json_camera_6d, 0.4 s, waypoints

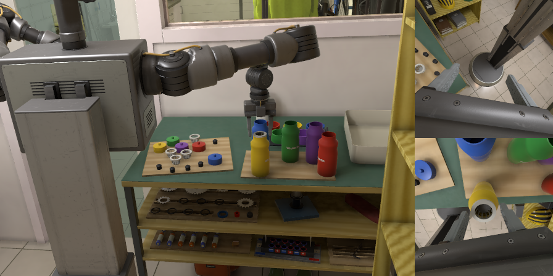R 193 -21 1585, 6 91 41, 100 -6 -2, 64. L -386 -75 1536, 42 89 -17, -82 29 -50, 95. Base. Camera 830, -7 -91 -41
{"right": {"position": [0.193, -0.021, 1.585], "rotation": [-0.002, -0.407, 0.913, 0.998, -0.057, -0.024], "gripper": 0.064}, "left": {"position": [-0.386, -0.075, 1.536], "rotation": [0.393, -0.349, -0.851, -0.819, 0.289, -0.497], "gripper": 0.095}, "base": [0.000, 0.000, 0.000]}

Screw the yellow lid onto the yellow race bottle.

{"right": {"position": [0.193, -0.028, 1.582], "rotation": [-0.002, -0.408, 0.913, 0.998, -0.057, -0.023], "gripper": 0.064}, "left": {"position": [-0.387, -0.075, 1.536], "rotation": [0.393, -0.349, -0.851, -0.818, 0.289, -0.497], "gripper": 0.095}, "base": [0.000, 0.000, 0.000]}
